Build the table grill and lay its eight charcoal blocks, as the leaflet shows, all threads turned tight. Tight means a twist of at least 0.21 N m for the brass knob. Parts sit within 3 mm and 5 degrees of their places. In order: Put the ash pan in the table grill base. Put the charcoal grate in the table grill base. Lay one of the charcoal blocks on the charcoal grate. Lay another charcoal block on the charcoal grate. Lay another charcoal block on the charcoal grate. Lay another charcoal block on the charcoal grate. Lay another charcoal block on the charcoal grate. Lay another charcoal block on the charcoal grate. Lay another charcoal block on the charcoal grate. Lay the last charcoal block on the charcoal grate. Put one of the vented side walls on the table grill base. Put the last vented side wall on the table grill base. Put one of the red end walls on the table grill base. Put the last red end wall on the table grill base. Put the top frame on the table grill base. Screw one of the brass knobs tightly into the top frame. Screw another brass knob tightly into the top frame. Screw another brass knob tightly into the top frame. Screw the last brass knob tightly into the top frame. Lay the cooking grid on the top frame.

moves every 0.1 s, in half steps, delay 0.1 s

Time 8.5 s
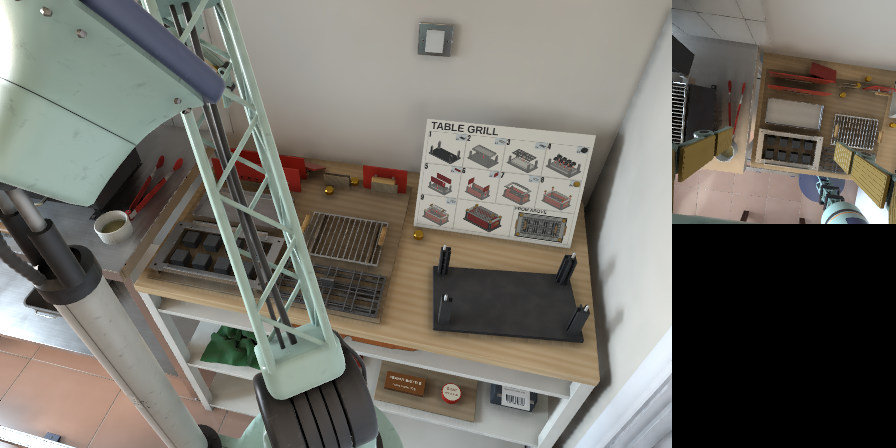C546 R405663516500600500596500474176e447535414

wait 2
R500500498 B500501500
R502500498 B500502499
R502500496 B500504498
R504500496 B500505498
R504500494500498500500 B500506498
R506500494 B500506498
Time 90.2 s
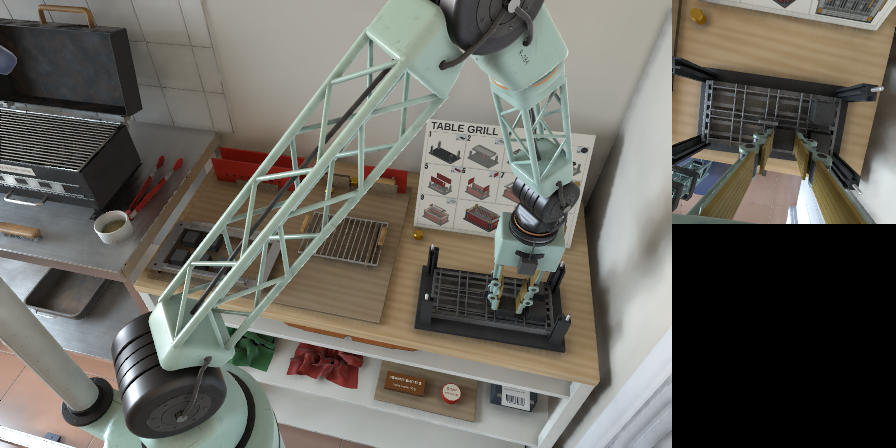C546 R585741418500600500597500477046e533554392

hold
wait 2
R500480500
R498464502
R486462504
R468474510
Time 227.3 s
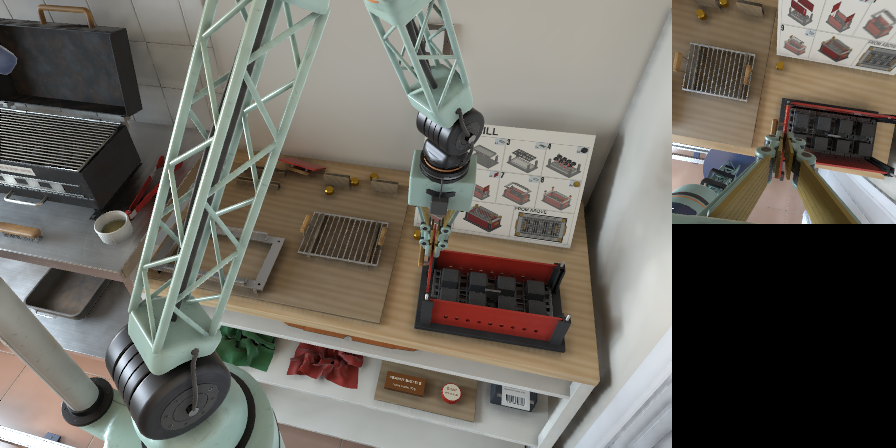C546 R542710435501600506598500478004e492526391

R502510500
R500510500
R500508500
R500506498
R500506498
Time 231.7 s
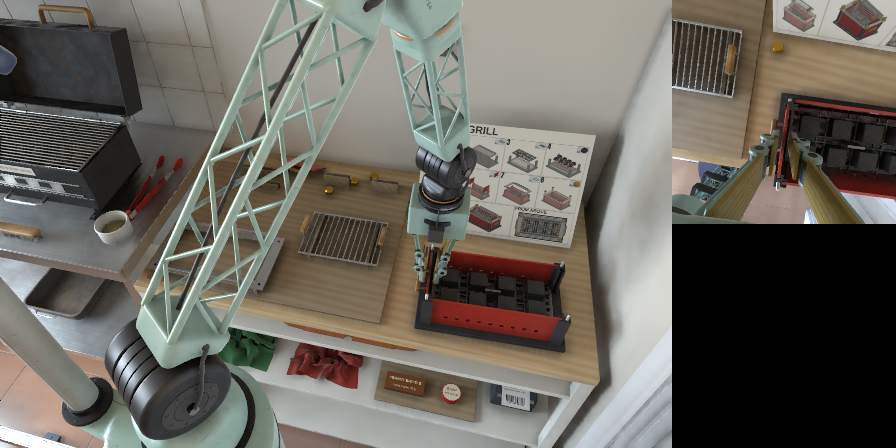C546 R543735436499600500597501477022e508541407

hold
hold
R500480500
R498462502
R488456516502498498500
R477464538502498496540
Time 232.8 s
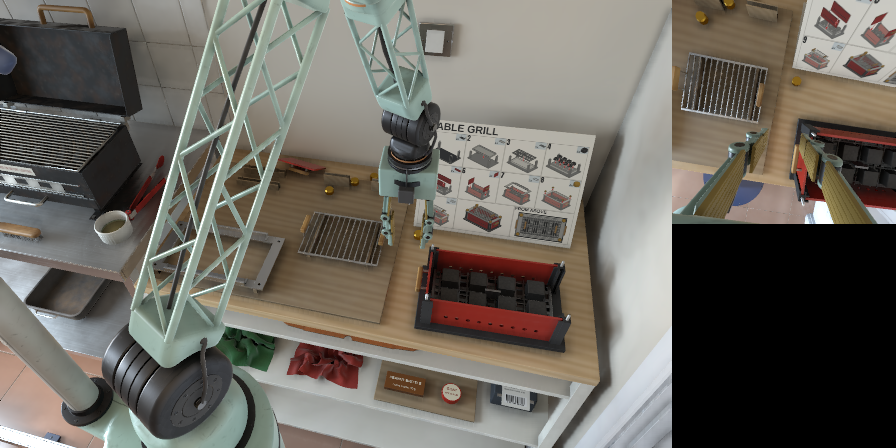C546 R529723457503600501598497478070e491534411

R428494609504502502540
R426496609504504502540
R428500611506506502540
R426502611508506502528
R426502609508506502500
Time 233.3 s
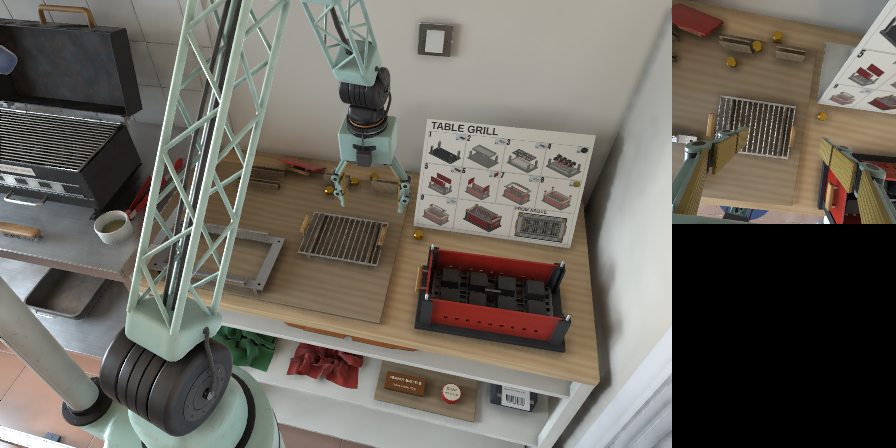C546 R509721486505600502596496474141e477537426

R426504611508506502500
R426506611508508500500
R426510609508508500500
R428512609508508502500
R428514611510510502500
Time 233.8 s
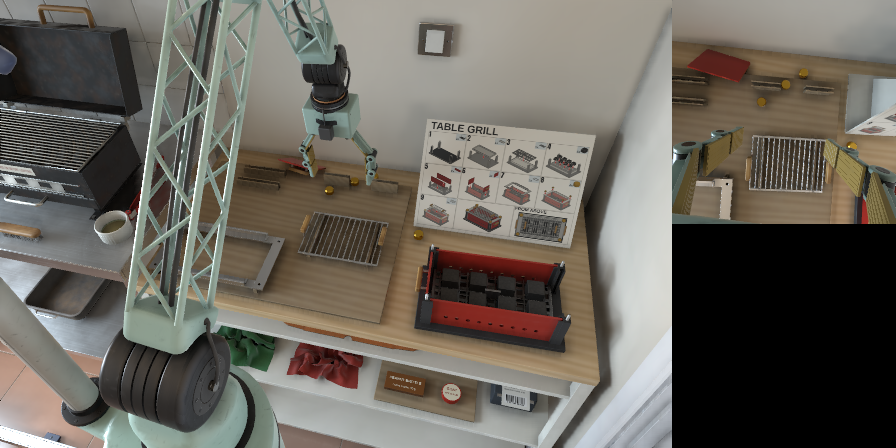C546 R490723515507600505594495467148e463543441

R428516611510510502500
R426520611510510502500
R428524609510510502500
R431530605510510502500
R433536603510508502500
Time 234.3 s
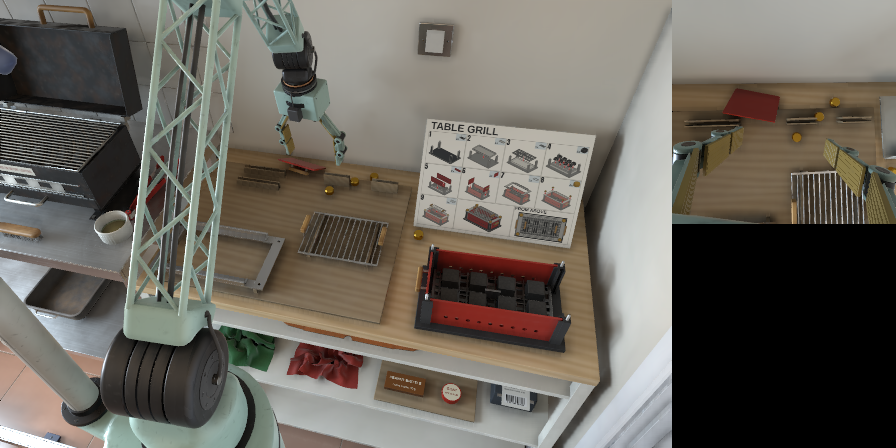C546 R471727544507599509591497458148e451555457

R443544591510506502500
R455552571
R473552544
R488550520
R498536504
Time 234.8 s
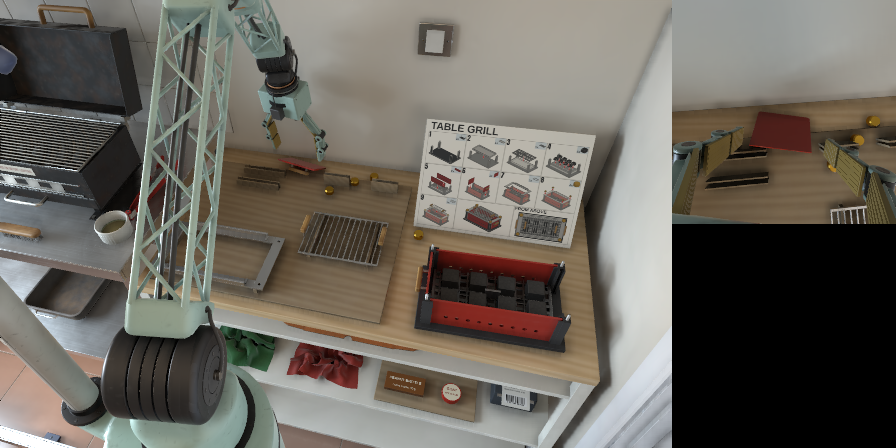C546 R458739562507599511589499454148e443570470

R502524500
R502510500
hold
R500502500500500500500
hold
hold
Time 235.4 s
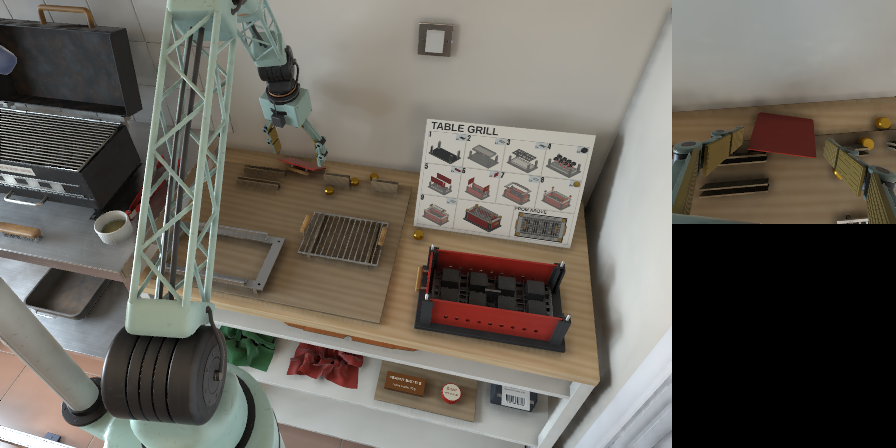C546 R458743562507599513589500454148e444572473

hold
hold
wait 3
R502520504
R502538506
R502548506
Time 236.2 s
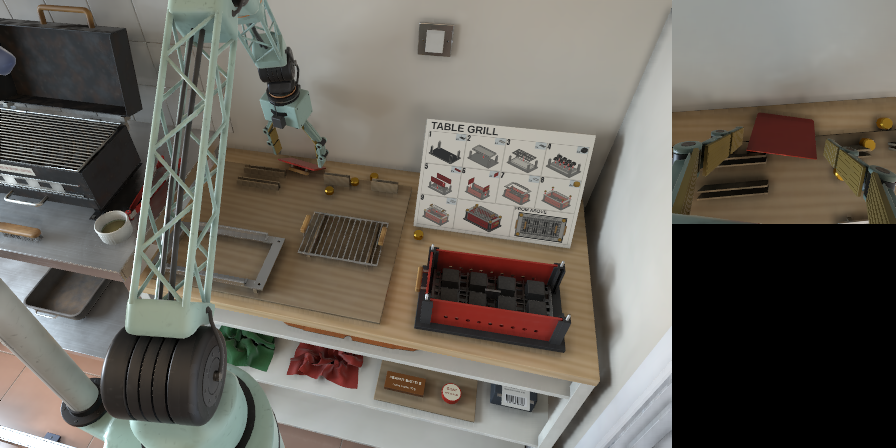C546 R459746563507599512589500454148e444574473

R502540504
R502526504
R502520502
hold
hold
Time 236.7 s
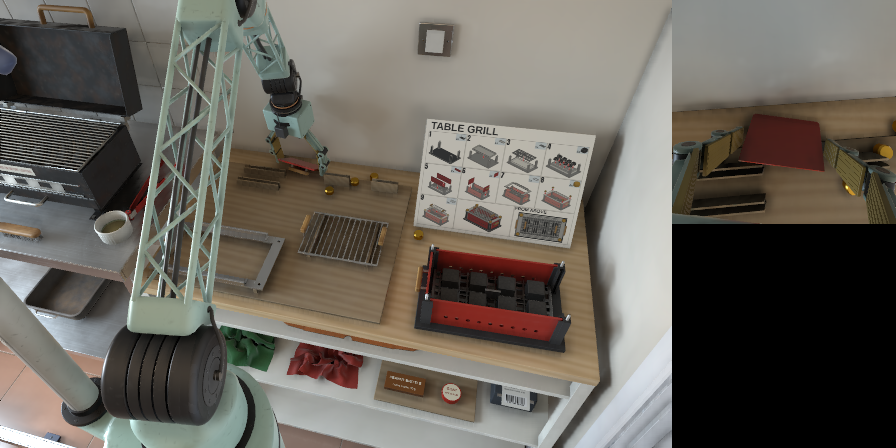C546 R459754564507599512589500454148e445580478

hold
R500500500500498500476
hold
hold
hold
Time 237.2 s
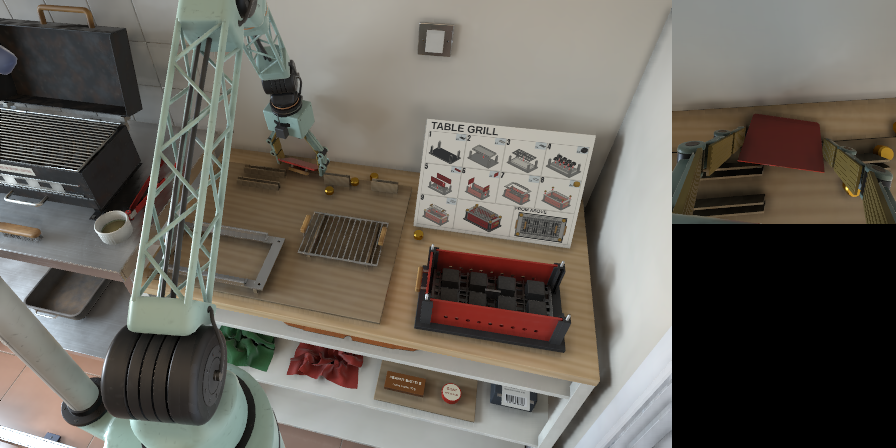C546 R459754564507599512589500455136e445580478

hold
hold
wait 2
R500476500
R498454498
R490442492500494502500
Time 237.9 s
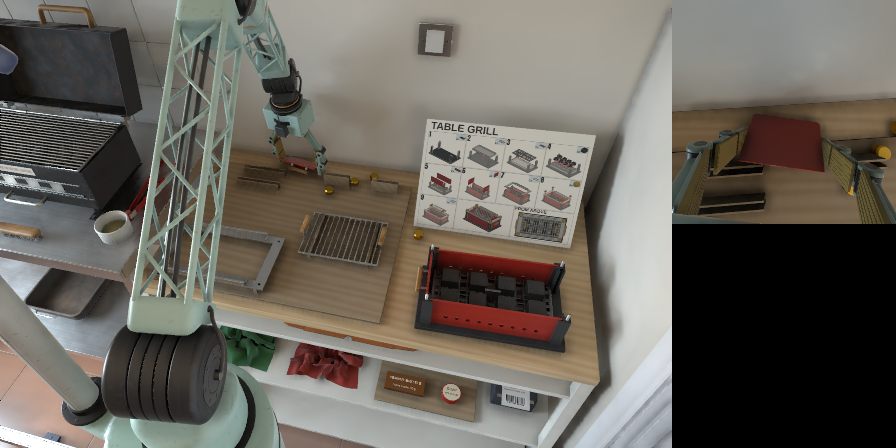C546 R459752564507599513589500455132e445579477

R480454486500484502500
R466466472498466504500
R453472459498450506500
R449482455498444508500
R447488455498442508500
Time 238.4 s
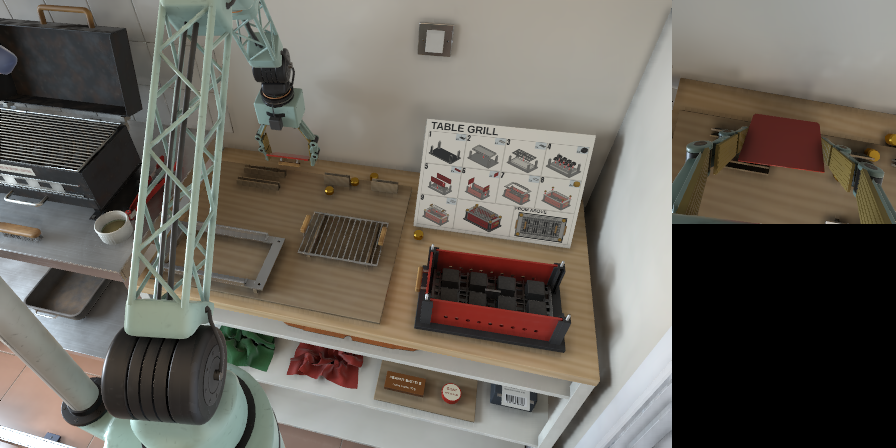C546 R451741557501599514598502482132e442568470

R449494457498442508500
R451496457500444508500
R451496457502444508500
R449498457504442508500
R449502457504442506500
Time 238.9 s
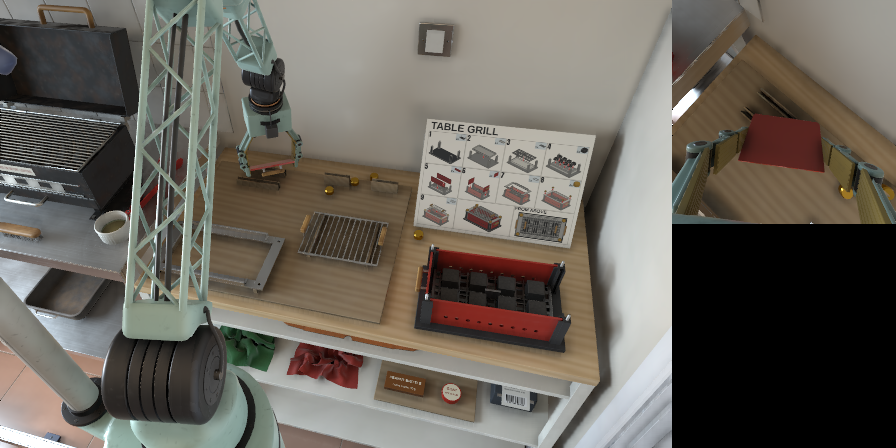C546 R437740545489599513594506535132e440562465

R449504455506442506500
R449504455508444506500
R447506455508444506500
R447510455508444504500
R447514455508444504500
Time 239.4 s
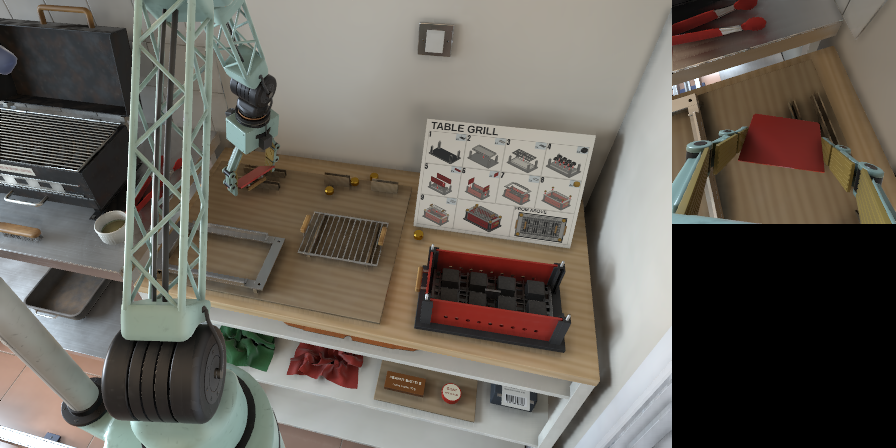C546 R423741534480597512563503578132e437558462

R447522453508446504500
R449530455506452504500
R462538469502468502500
R480540482498486502500
R492530492
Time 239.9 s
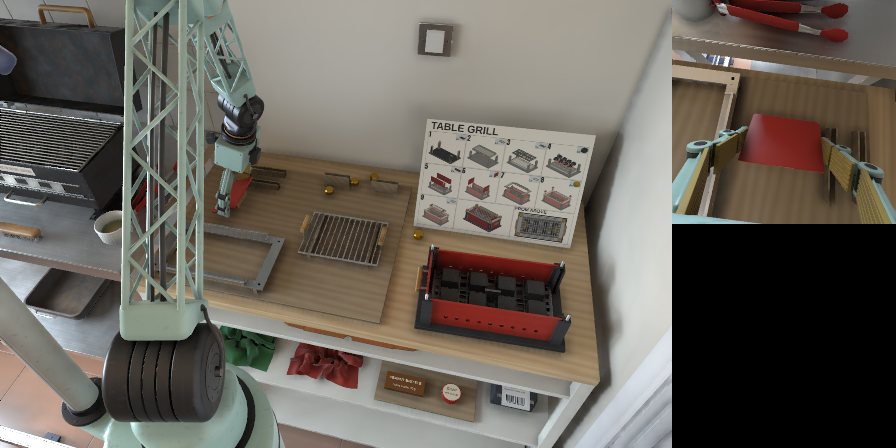C546 R411749523474596509527499596132e432560464

R498520498
hold
R500502500500500500500
hold
hold
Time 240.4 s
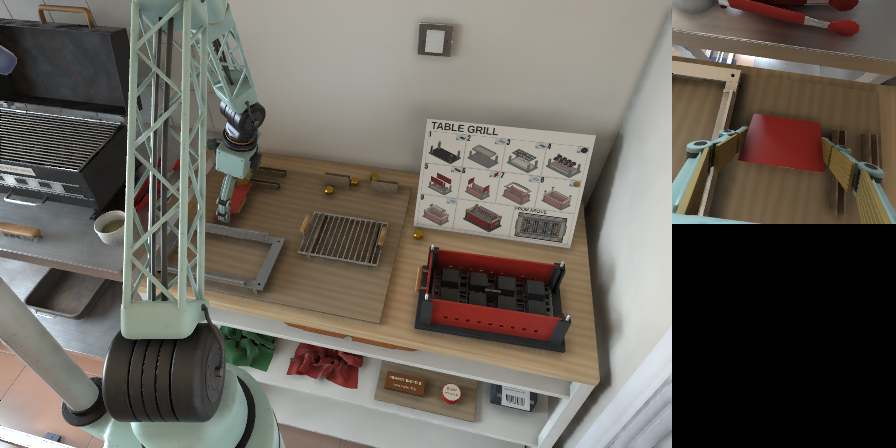C546 R411752523473596508527500596132e432564467

R500500500
R500504500
R500508500
R500508500
R502508500
R500498500
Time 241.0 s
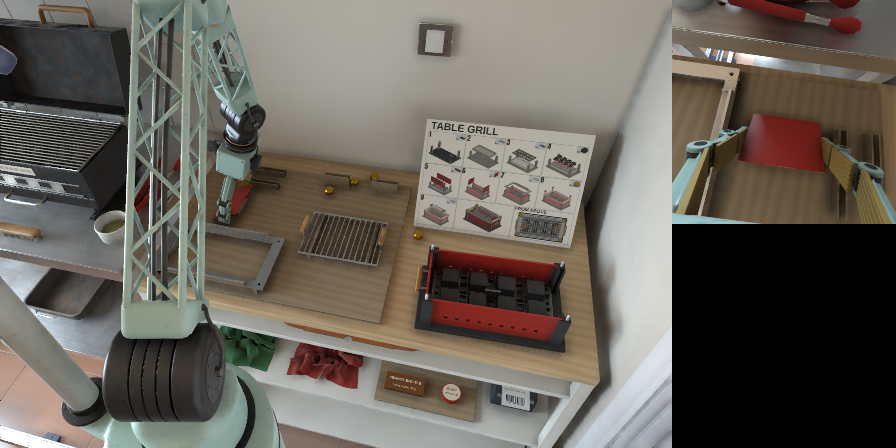C546 R411754523473596507527500596132e432565468

hold
hold
hold
hold
hold
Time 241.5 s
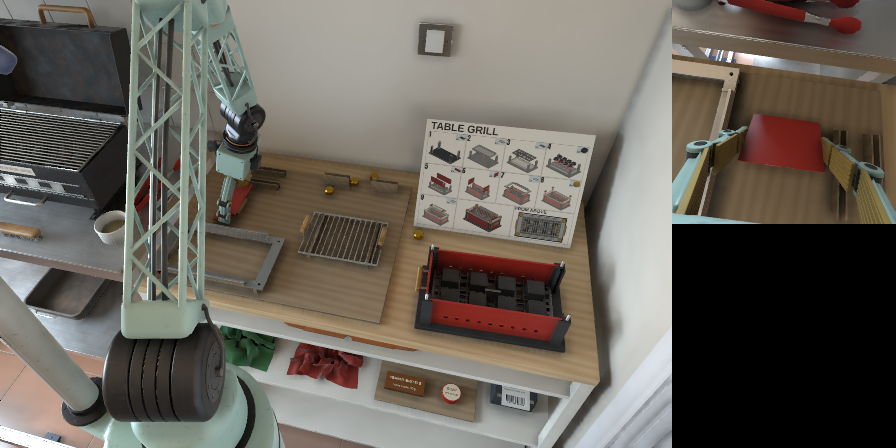C546 R411754523473596507527500596132e432565468

R500500500500500500516
hold
R502500500
hold
hold
hold
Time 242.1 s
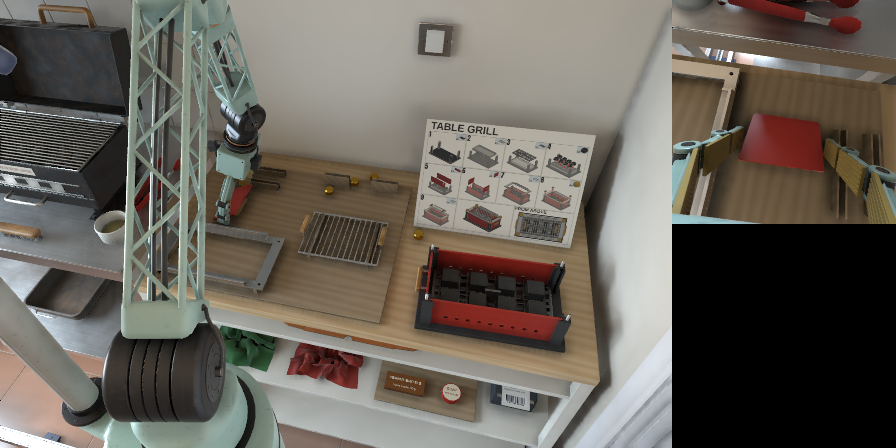C546 R411754523473596508527500596148e432565468

R500474500
R500448500
R502432498500506504500
R508438498498514508460
R514448496492526516460
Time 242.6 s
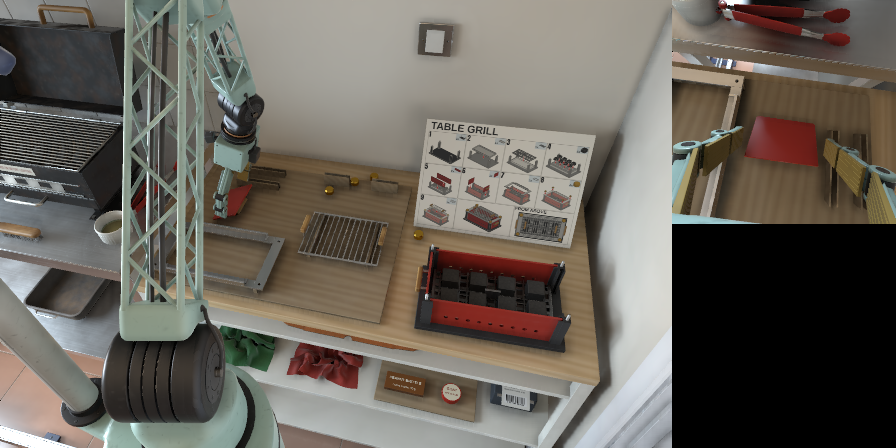C546 R411745523473596508528500596148e432559462

R518458494484536524460
R520474496478544532500
R522480494473550538460
R522486494473552540460
R522492494471550542460
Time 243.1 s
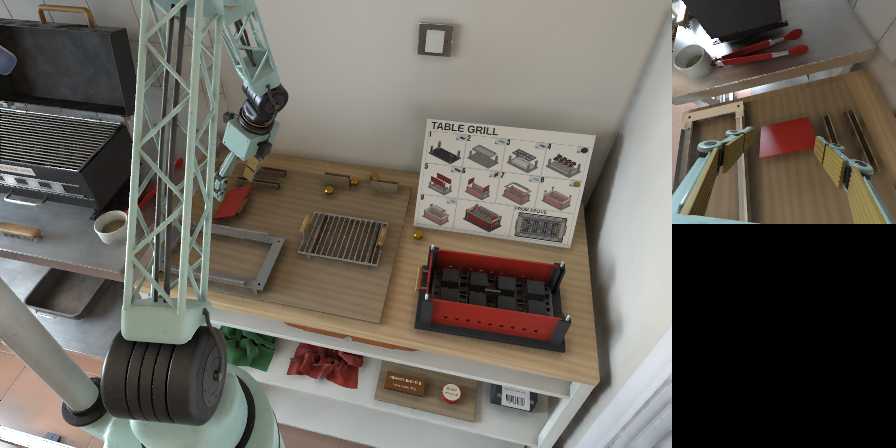C546 R415734521456590507558522579109e445555458

R522496494471548542460
R524502494471548544460
R522504494469546546460
R522510494469546546461
R522514494469544546500
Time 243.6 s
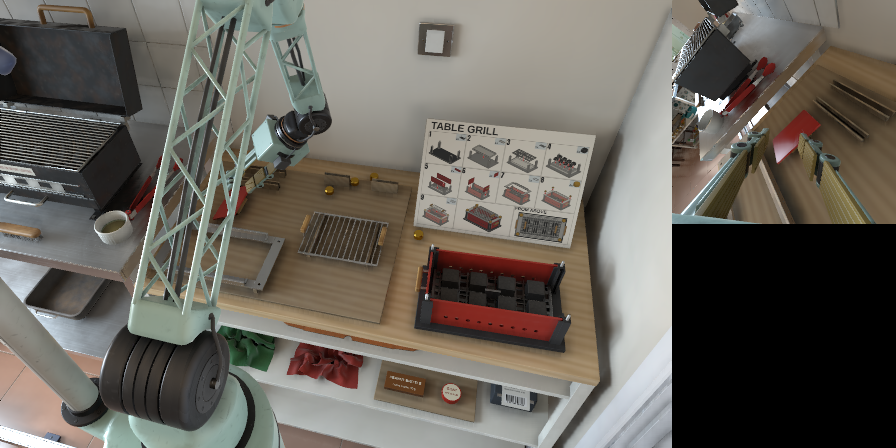C546 R421733520431572511570561537051e465565463

R522518492469542544500
R520528494473536540500
R516532496478530536500
R514538498484520526500
R510538498490512516500
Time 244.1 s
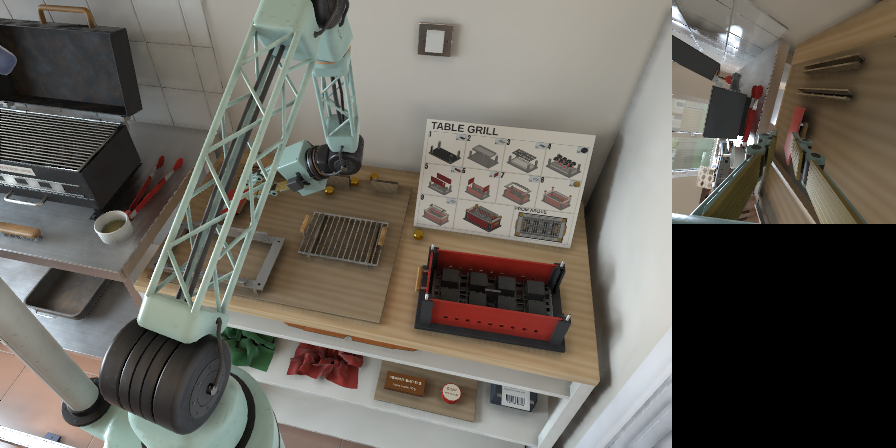C546 R426739518416549523549587495026e484584469

R504532496494506508500
R502522498
hold
hold
R500500500
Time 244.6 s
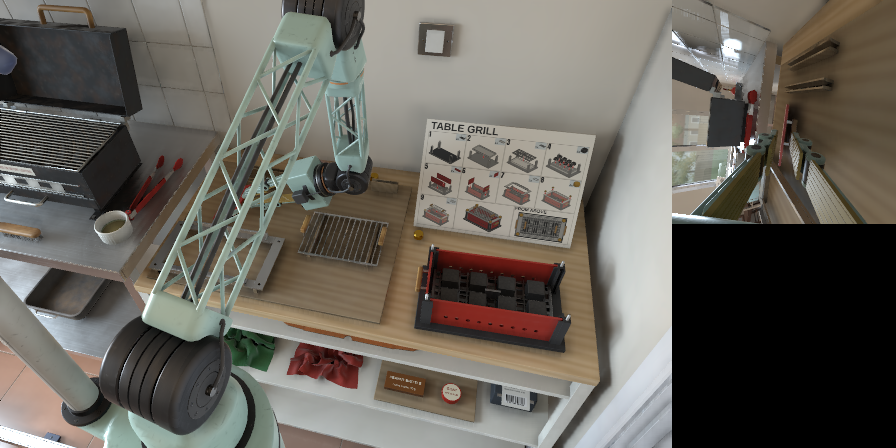C546 R428746518413543525542590488026e490594473

hold
hold
hold
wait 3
R484506506
R470512512
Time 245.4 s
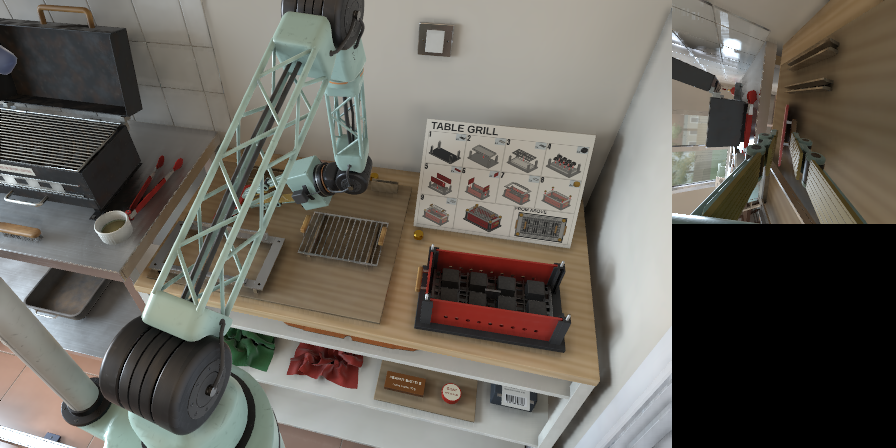C546 R428746518414544525542590488026e489593473

R466516512
R474514508
R480510506
R486508504
hold
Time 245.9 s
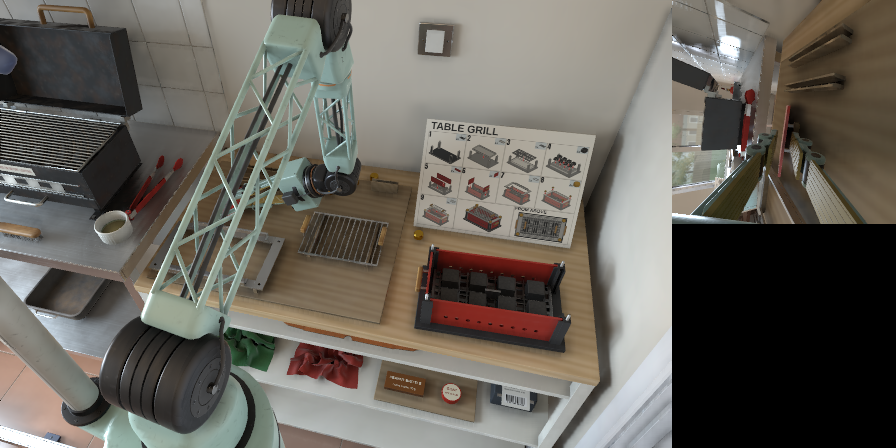C546 R420749520414544524542590488026e484596477

hold
R500500500
R500500500498500500474
hold
hold
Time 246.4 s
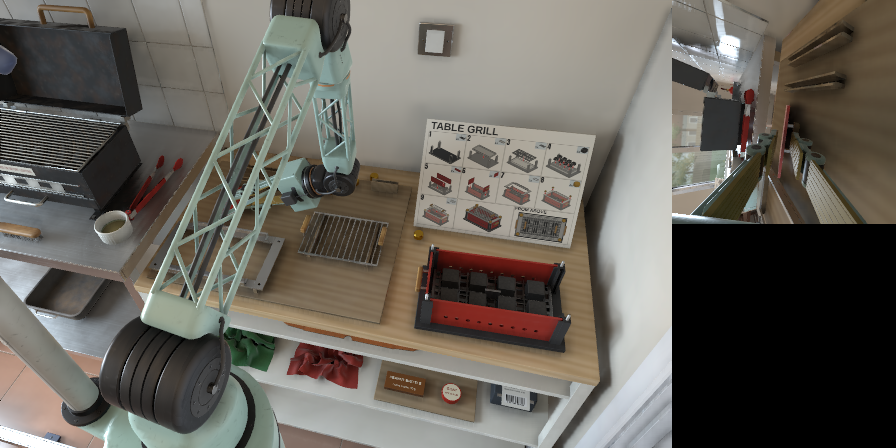C546 R420749520414544524542590487023e483597477

hold
hold
hold
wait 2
R500474500
R502446500500500500500
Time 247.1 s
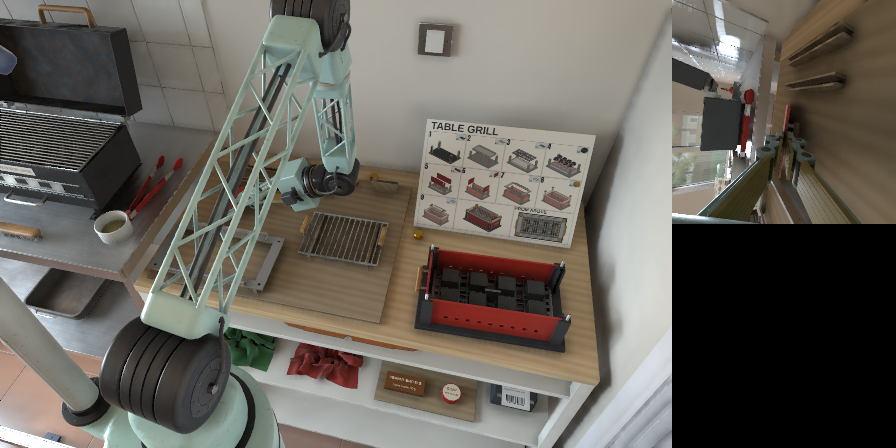C546 R420749520414544524542590488004e483596477

R512414492504500496500
R528400484506502496500
R554400471504502496500
R577412461502500494500
R591428455502498494500
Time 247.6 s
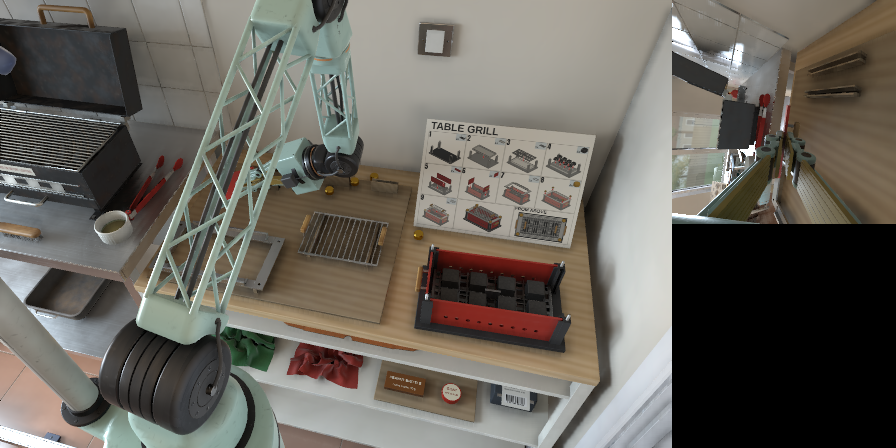C546 R426728517416547528546588489004e483575464

R599440449500498492500
R603452447498498490500
R607456445498496488500
R609462445498496486500
R609468443496498484500
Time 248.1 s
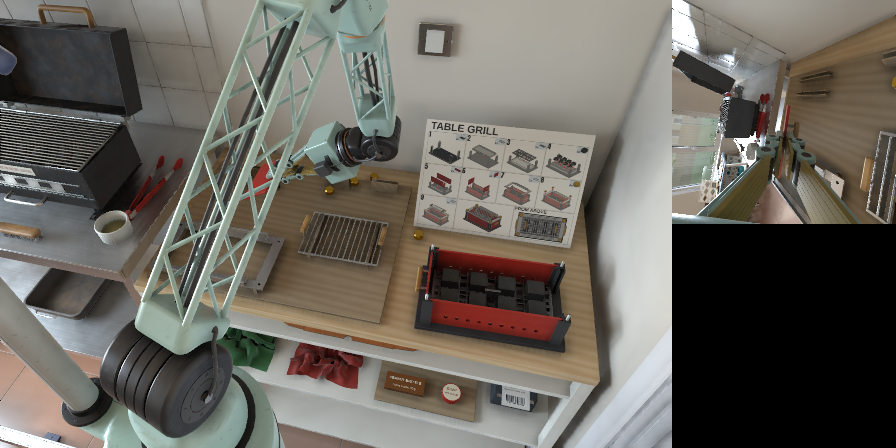C546 R452713504421554529554584490004e494557442

R611472442496498482500
R611476444496498482500
R613478444494496480500
R613480444494498480500
R613484444494498478500
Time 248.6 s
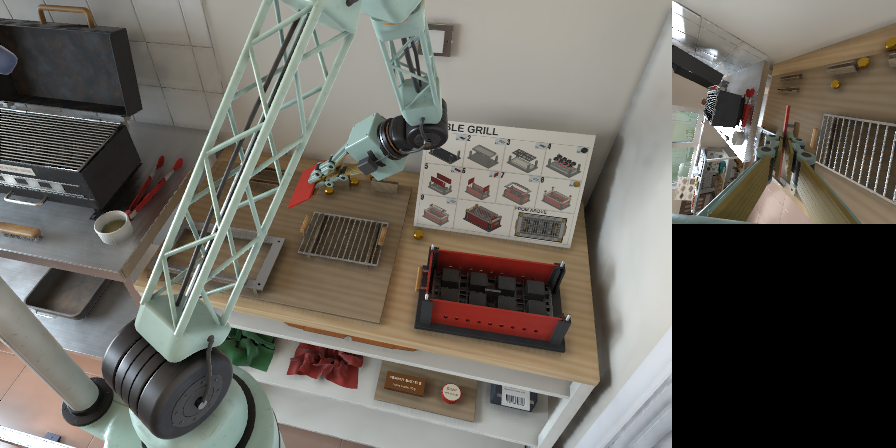C546 R481705489430566528566574489004e501546422

R613486442494498478500
R615486442492498476500
R615488444490498476500
R613490442490498476500
R615492442490498476500
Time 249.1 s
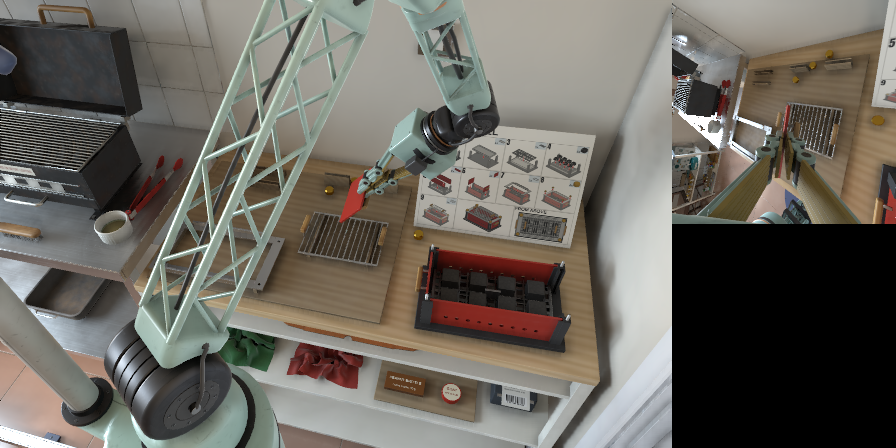C546 R511701473444579524579560486004e505539407

R615492440488498476500
R617494444488498476500
R617496444488498476500
R615498442488498476500
R615498440486498476500
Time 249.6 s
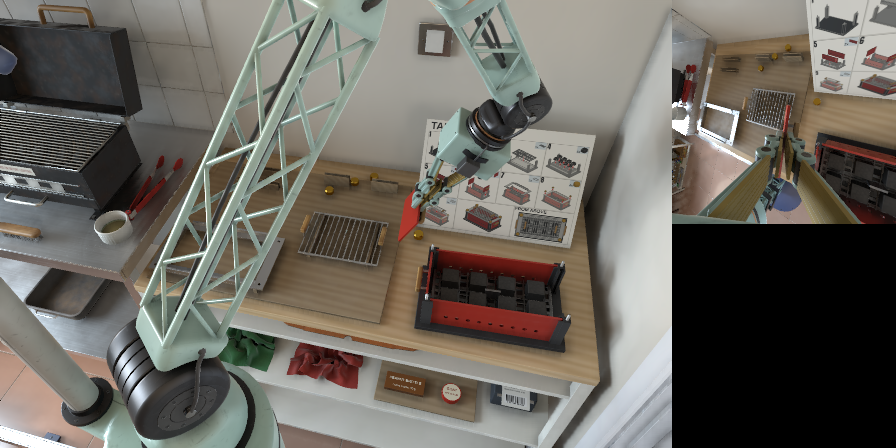C546 R541698458460590517589543484004e509537397

R615500440486498476500
R617500442486498476500
R617502442486500476500
R615504442486500476500
R615506442486500478500
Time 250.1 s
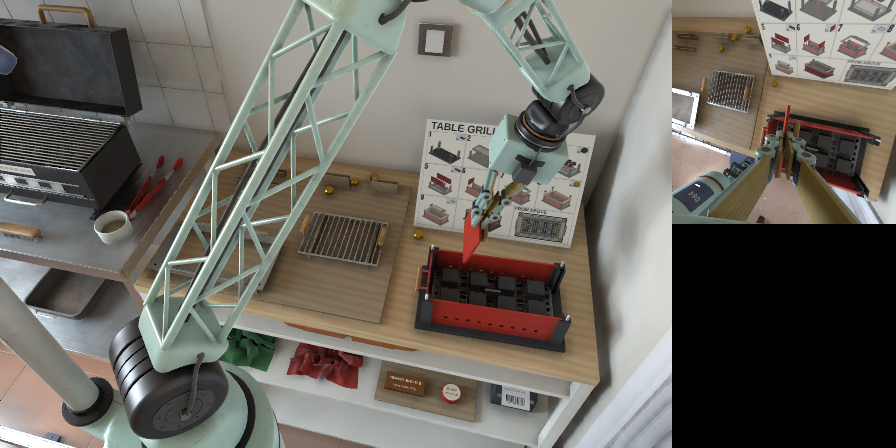C546 R572698442477597508595524481004e515538391

R617508442486500478500
R617512442486500478500
R609514445488500480500
R601516449488500482500
R585520457490502486500
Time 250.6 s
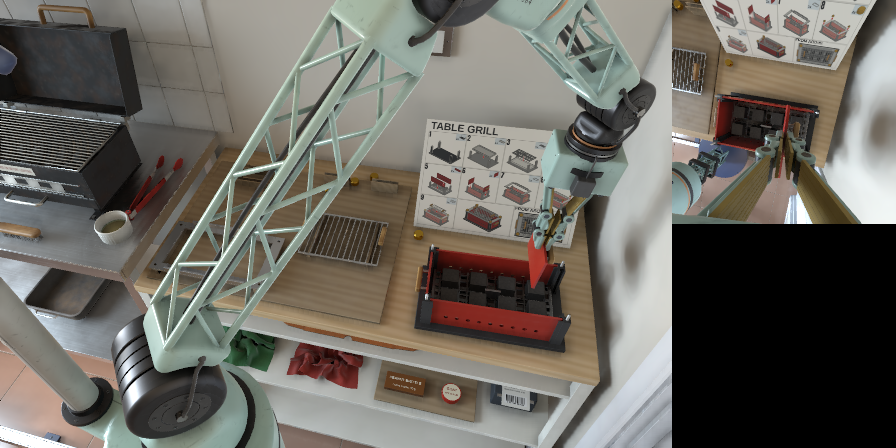C546 R601700427492600498598507480004e524544387

R564524469494504490500
R538528481
R518532490
R506528498
R502518502
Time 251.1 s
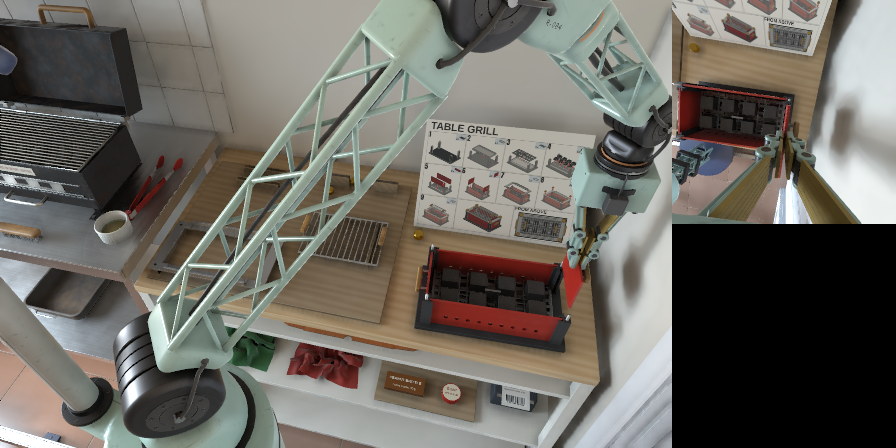C546 R616707419498600494597501478004e532550386

R500508502
R500504500
hold
hold
hold
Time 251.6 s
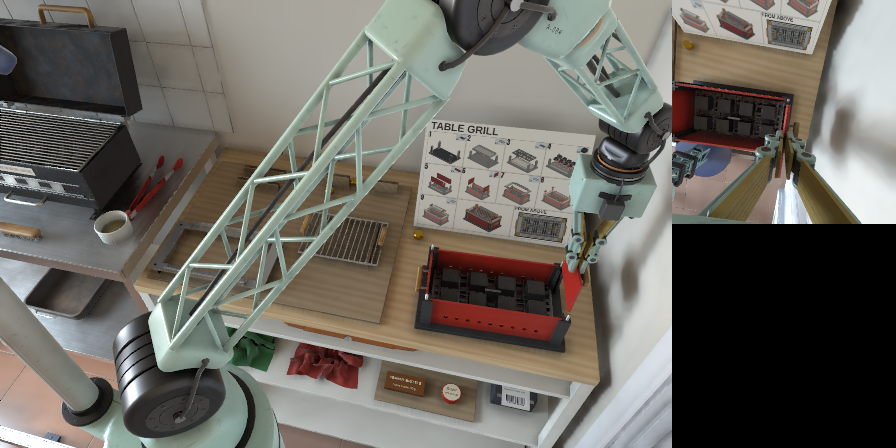C546 R616709419499600494597500478004e533551387

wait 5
R500502500
R500506502
R500510502
R500510500
R500508500
R500506500
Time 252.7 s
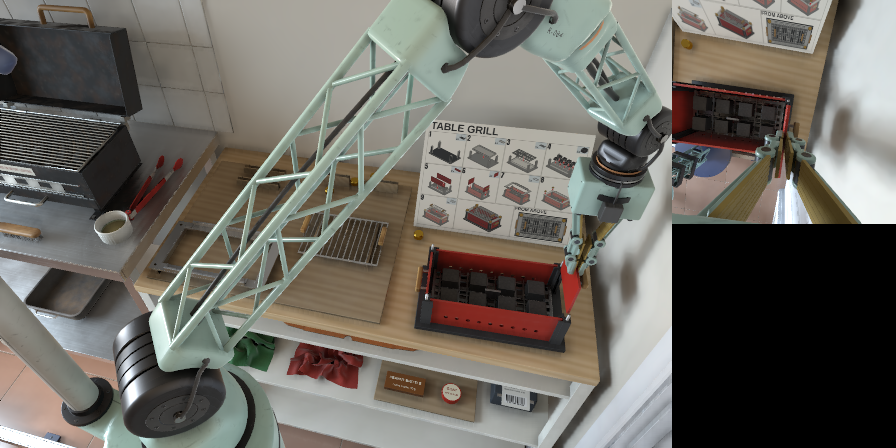C546 R616711420499600494597500478004e534552388

R502504502
R502504504
hold
R500504502
R500504500
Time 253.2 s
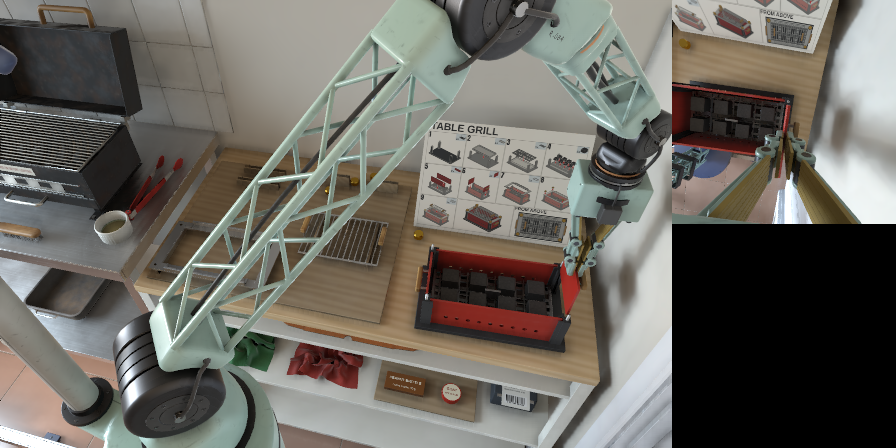C546 R616713420499600494597500478004e534553388

R500506500502500500500
R498504498504500498500
R498504496508500498500
R498504494510500498500
R500504492508500498500
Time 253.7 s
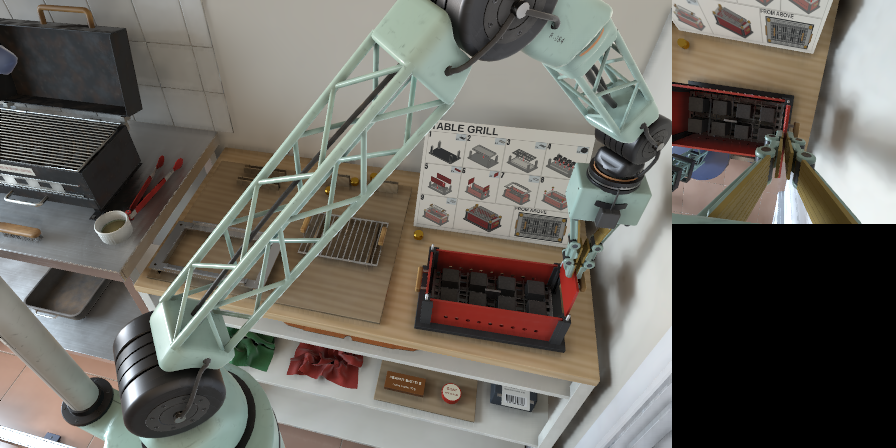C546 R616714420499600496597500478004e535553387

hold
hold
R500518500
R500536498
R500548498
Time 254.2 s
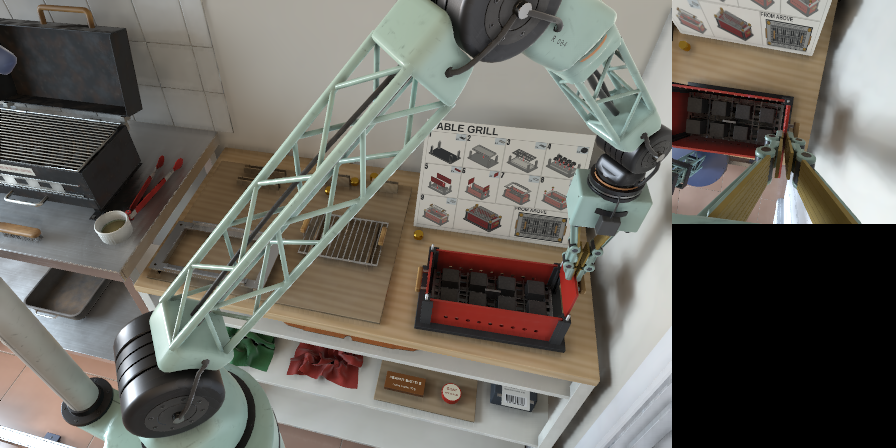C546 R616716419500600499597500478004e535552386

R500544500
R500546498
R500546500
R498538498
R498530498502500500500
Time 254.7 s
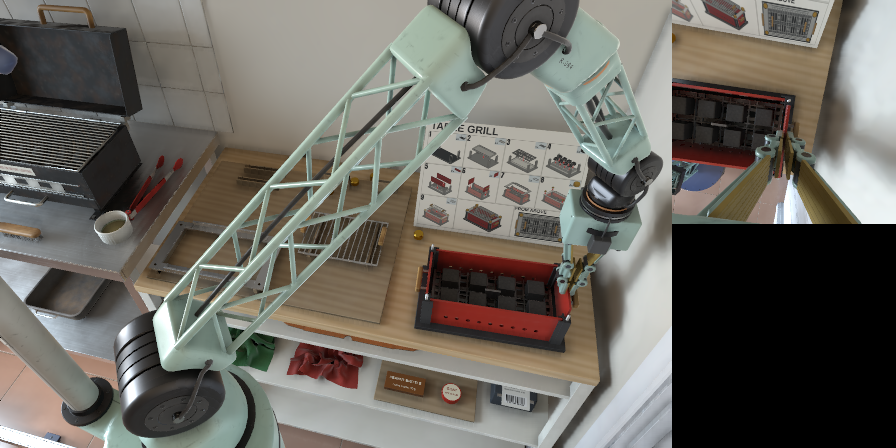C546 R616729419500600500597500478004e541559388

R500520500
R500514500
R500506500
hold
hold
